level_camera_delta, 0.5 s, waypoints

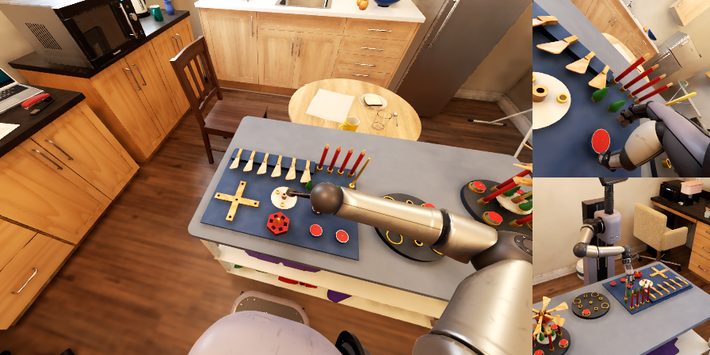R 175 540 300, 0 100 0, 55 0 83, 52, tips 13 7 104, 20 71 105, 5 72 105, -8 34 55. Base. Camera 605, 0 81 59, 100 0 0

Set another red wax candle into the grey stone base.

R501538500500500500485t500508500i500491500m500491500r500500500 B500500500
